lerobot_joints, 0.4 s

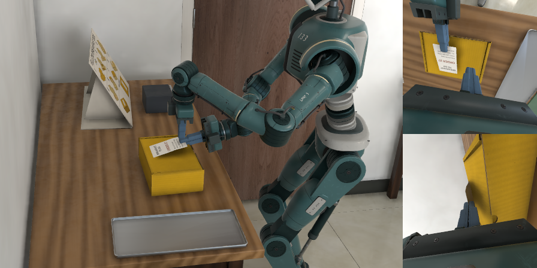R joints 41 -16 -84 70 -37 -66 -6, 487 238 107, 93 31 -21, -20 -6 -98, 0. L joints 59 56 -44 93 -100 104 -138, 485 338 187, 3 -14 -99, -22 96 -15, 0. Torso joints 404. Base. Camera 364 1872 976, 4 -89 -46, -100 -6 4
{"right_j1.pos": 41.4, "right_j2.pos": -16.3, "right_j3.pos": -83.9, "right_j4.pos": 69.7, "right_j5.pos": -36.9, "right_j6.pos": -65.5, "right_j7.pos": -6.2, "right_grip.pos": 0, "left_j1.pos": 59.1, "left_j2.pos": 56.1, "left_j3.pos": -43.7, "left_j4.pos": 92.6, "left_j5.pos": -100.1, "left_j6.pos": 104.2, "left_j7.pos": -138.5, "left_grip.pos": 0, "t1.pos": 404.1, "forward.pos": 0.0, "left.pos": 0.0, "turn_left.pos": 0.0}

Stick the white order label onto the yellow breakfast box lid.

{"right_j1.pos": 40.8, "right_j2.pos": -16.3, "right_j3.pos": -84.4, "right_j4.pos": 69.0, "right_j5.pos": -37.8, "right_j6.pos": -65.1, "right_j7.pos": -5.2, "right_grip.pos": 0, "left_j1.pos": 61.2, "left_j2.pos": 42.1, "left_j3.pos": -48.4, "left_j4.pos": 76.5, "left_j5.pos": -107.8, "left_j6.pos": 96.4, "left_j7.pos": -136.9, "left_grip.pos": 0, "t1.pos": 404.1, "forward.pos": 0.0, "left.pos": 0.2, "turn_left.pos": 0.0}
